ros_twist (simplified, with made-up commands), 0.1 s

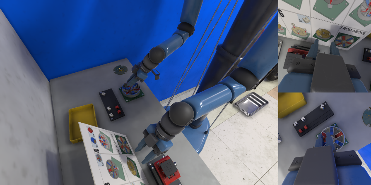R 479 -121 112, 55 -23 -80, -38 -92 0, 13. L 591 261 126, 61 6 -79, 9 -100 -1, 40. Base. Camera 681 405 681, -29 -58 -76, -90 43 1

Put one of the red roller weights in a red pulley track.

right_twist: {linear: {x: -0.100, y: -0.025, z: -0.099}, angular: {x: 0.00, y: 0.03, z: -0.37}}
right_gripper: {position: 0.007}
left_twist: {linear: {x: 0.000, y: 0.000, z: 0.000}, angular: {x: 0.00, y: 0.00, z: 0.00}}
left_gripper: {position: 0.040}
cmd_vel: {linear: {x: 0.000, y: 0.000}, angular: {z: 0.00}}
